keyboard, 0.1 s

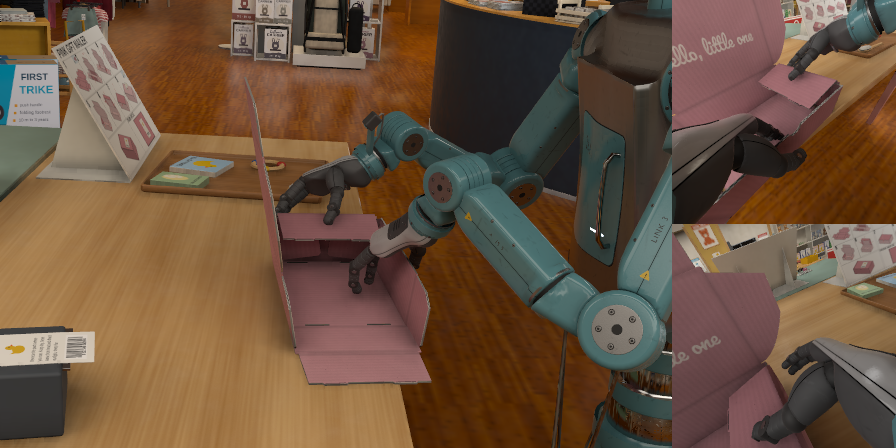R -26 455 1423, -33 57 -76, -82 23 53, 83, tips 16 -4 124, 21 94 125, 4 95 125. L 134 496 1286, 28 87 41, 95 -20 -22, 51, tips 39 -47 120, 21 -105 124, 2 -121 121. Base. Camera 1310, 2 31 95, 100 -6 0

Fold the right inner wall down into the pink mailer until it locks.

R> d1 s3 i4 q1 l1 x12 thumb 0 1 0 index 0 -3 1 middle 0 -2 0 L> x1
